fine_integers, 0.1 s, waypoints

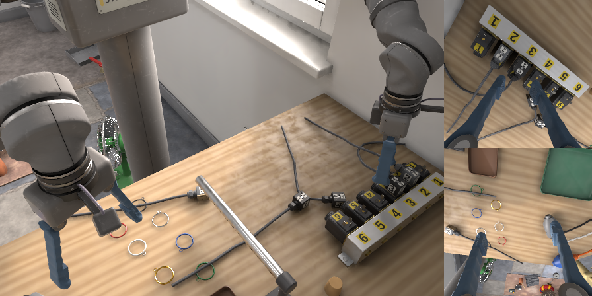R 540 -330 176, 0 0 -100, 24 -97 0, 124. L 700 227 101, 13 3 -99, 38 -92 2, 50. Camera 884 -364 665, -56 45 -70, 63 78 0
53966,-32972,17573,31182,3822,-1,12400,69989,22740,10113,-30710,-6109,-2167,4989

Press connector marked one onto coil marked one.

53960,-32926,17568,31183,3827,4,12400,65916,16306,8711,-27913,-13751,-2083,4989
